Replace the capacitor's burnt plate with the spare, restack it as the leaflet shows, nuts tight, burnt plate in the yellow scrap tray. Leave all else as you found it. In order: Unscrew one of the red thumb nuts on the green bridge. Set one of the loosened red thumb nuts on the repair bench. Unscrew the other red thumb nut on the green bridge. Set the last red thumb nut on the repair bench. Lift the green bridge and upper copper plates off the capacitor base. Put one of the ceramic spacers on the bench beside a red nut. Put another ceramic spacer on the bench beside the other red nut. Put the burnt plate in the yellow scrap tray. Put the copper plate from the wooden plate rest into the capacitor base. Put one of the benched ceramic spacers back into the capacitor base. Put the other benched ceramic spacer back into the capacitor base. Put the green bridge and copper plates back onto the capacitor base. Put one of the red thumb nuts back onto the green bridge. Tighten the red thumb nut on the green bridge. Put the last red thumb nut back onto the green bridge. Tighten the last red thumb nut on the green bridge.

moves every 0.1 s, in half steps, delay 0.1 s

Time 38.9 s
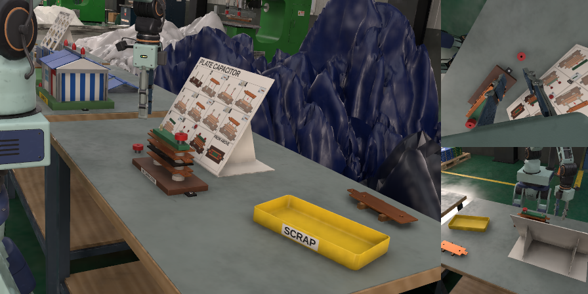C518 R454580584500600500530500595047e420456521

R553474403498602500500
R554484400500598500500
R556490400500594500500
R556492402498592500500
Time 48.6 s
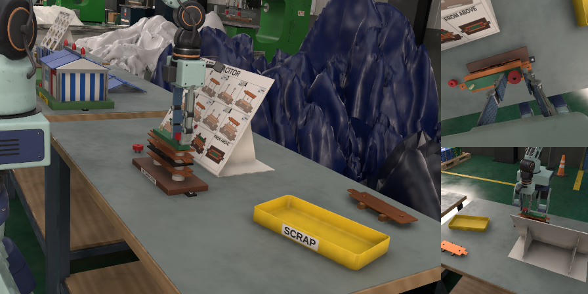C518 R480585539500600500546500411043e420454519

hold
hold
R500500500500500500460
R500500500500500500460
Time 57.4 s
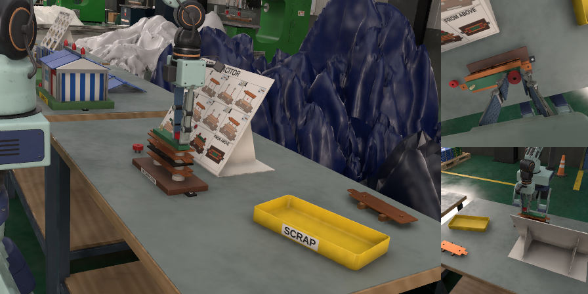C518 R480585538500600500546500411030e418455520

R500500500500492500500
R500500500500458500500
R500500500498418500500
R500500500498394500500
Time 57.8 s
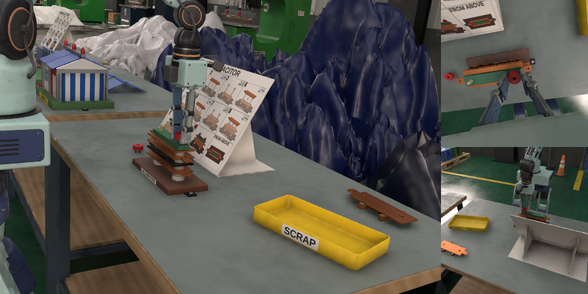C518 R480585539500600500571500430030e420454518

R500500500500386498500
R500500500500384498500
R500500500500382500500
R500500500500380500500
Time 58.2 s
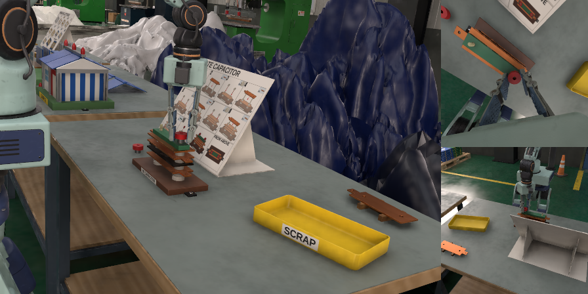C518 R480585538500600500600500508030e426451512

R500500500500380500500
R500500500500382500500
R500500500500380500500
R500500500500384500500
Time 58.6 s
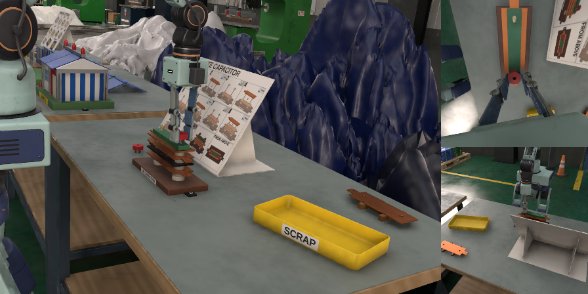C518 R480585538500600500556500583030e431450506

R500500500500380500500
R500500500500380500500
R500500500500382500500
R500500500500382500500
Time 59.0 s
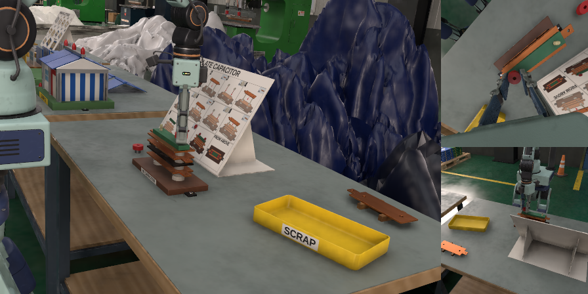C518 R480585538500600500470500596030e436449500

R500500500500380498500
R500500500500380498500
R500500500498380499500
R500500500498380499500
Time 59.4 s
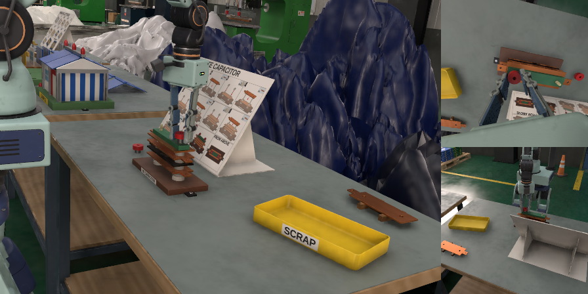C518 R480585539500600500407500536030e441449495

R500498500500384498500
R500498500500382498500
R500498500500380498500
R500498500500382500500
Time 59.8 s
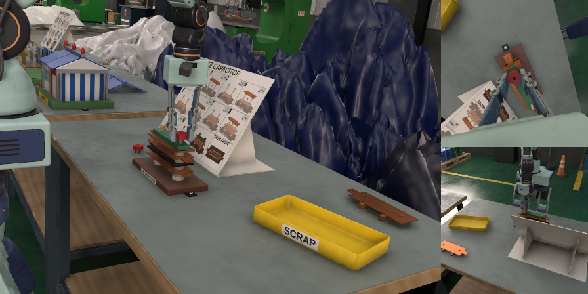C518 R480585539500600500413500451030e446450489

R500498500500382500500
R500498500500382500500
R500498500500380500500
R500500500500382500500
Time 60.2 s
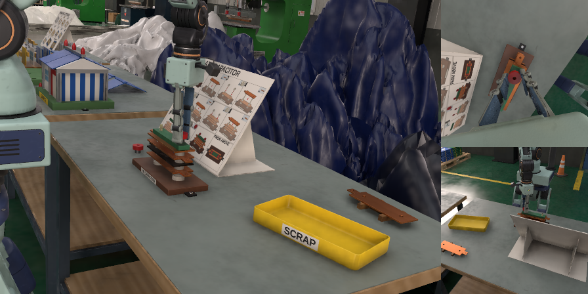C518 R480585539500600500484500401030e452452483

R500500500500384500500
R500498500500386500500
R500498500500402500500
R500498500500442500500
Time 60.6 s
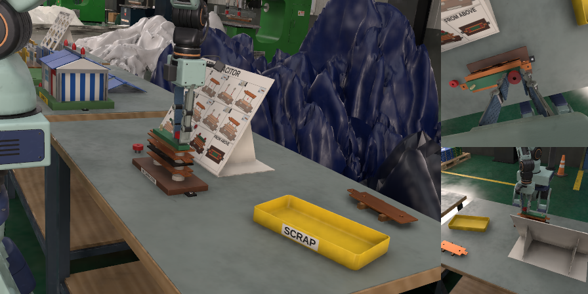C518 R480585539500600500561500421030e458456477

R500498500500480500500
hold
hold
R500498500500502500513
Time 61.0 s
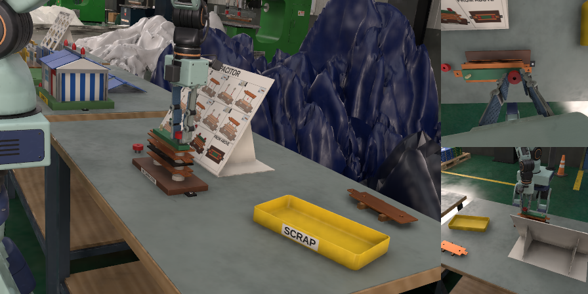C518 R480585539500600500568500427030e458456477

hold
hold
hold
R500502500500506500500
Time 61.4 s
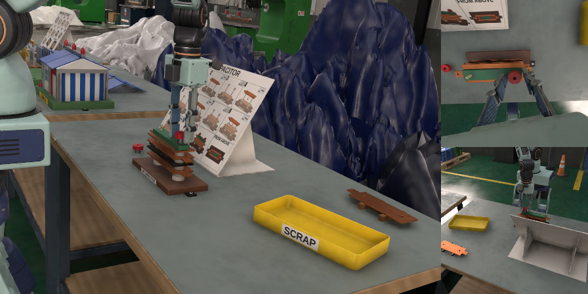C518 R480584539500600500567500426043e458456477

R500502500500542500500
R500500500500580500500
R498500500500604500500
R498500500500614500500
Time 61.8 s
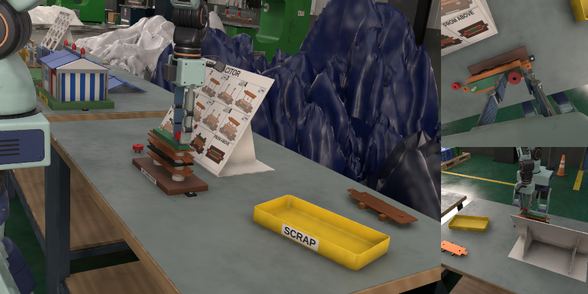C518 R480585539500600500523500403043e455454480

R500500500500618500500
R500498500500618500500
R500498500500620500500
R500500500500618500500
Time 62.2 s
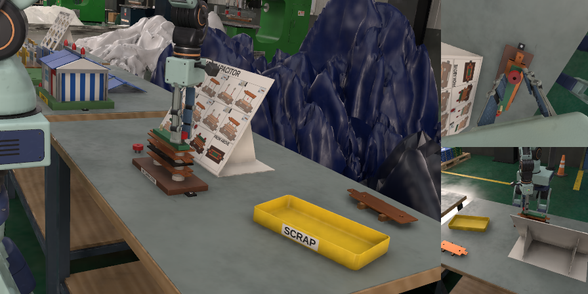C518 R480585539500600500439500421043e448451487

R500500500500620500500
R500500500500616500500
R500500500500620500500
R500500500500618500500
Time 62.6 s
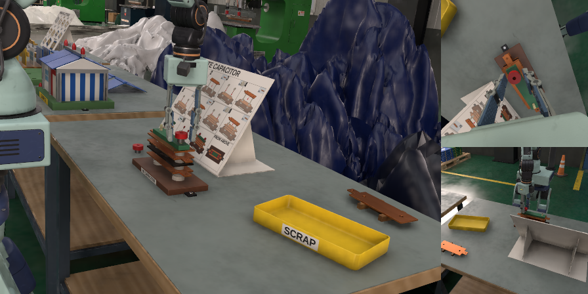C518 R480585538500600500400500499043e443450492

R500500500500618500500
R500500500500618500500
R500500500500620500500
R500500500500618500500
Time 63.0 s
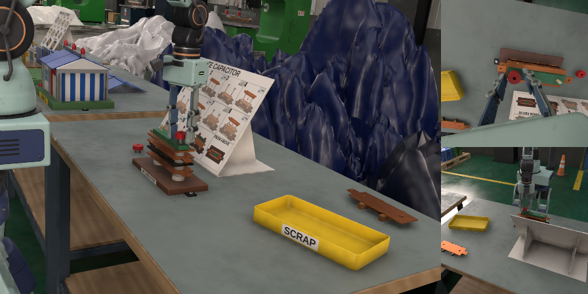C518 R480585539500600500435500576043e438449498

R500500500500620500500
R500500500500616500500
R500500500502618500500
R500500500502620500500
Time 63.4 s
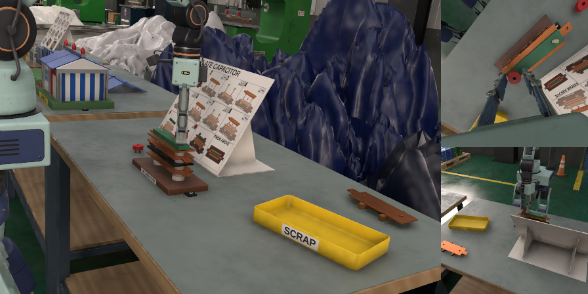C518 R480585539500600500518500598043e433449503

R500500500500620500500
R500500500500618500500
R500500500500618500500
R500500498500620500500
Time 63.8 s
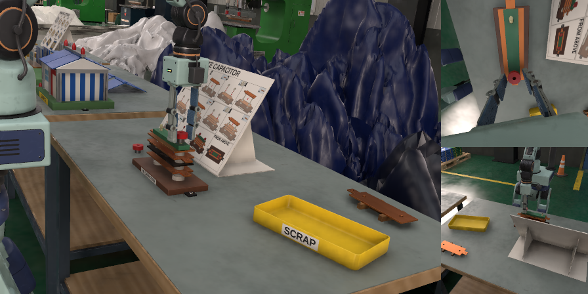C518 R480585538500600500588500547043e428450509

R500502500500618500500
R500502500500618500500
R500500500500616500500
R500500500500616500500
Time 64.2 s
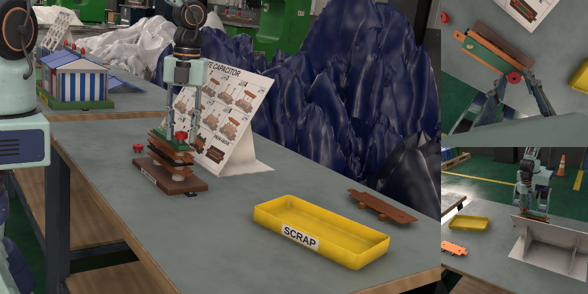C518 R480585538500600500592500461043e423452515

R500500500500612500500
R500500500500596500500
R500500500500558500500e479512522
hold
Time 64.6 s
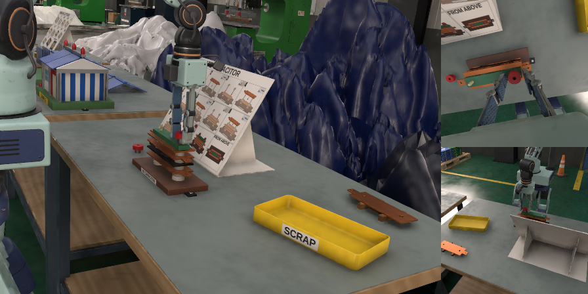C518 R480585538500600500547500412043e418455521

hold
R500500500
R500500500500500500460
R500500500500500500460
R500500500500500500460
